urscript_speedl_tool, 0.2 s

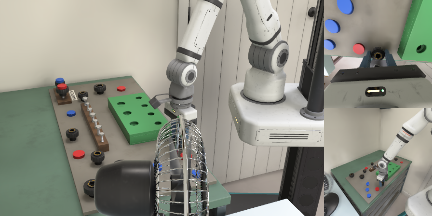R 59 617 1014, 0 100 0, -52 0 86, 39. Camera 658, 0 45 89, 100 -1 0

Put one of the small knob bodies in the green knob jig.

speedl(in_tool([0.000, -0.001, -0.035, 0.00, 0.00, 0.00]), a=5)
rq_move(193)
